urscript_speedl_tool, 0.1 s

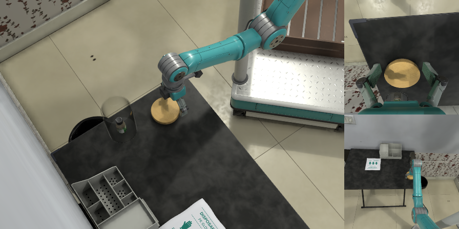R -92 1766 901, -2 100 -2, 55 0 -84, 96. Camera 1797, -5 90 44, 100 6 0

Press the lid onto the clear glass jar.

speedl(in_tool([-0.042, -0.006, 0.047, -0.01, 0.10, 0.00]), a=5)
rq_move(1)
